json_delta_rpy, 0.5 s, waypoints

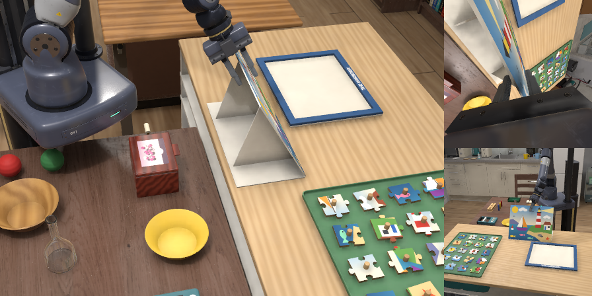R 369 353 214, 49 26 -83, 42 77 48, 33. Base. Camera 1191 -486 1011, -55 51 -66, 66 75 3

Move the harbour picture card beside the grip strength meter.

{"arm": {"rotation": {"roll": 0.1, "pitch": 0.0, "yaw": 0.0}, "grip": 0.00}, "base": {"forward": 0.1, "left": 0.0, "turn_left": 0.0}}
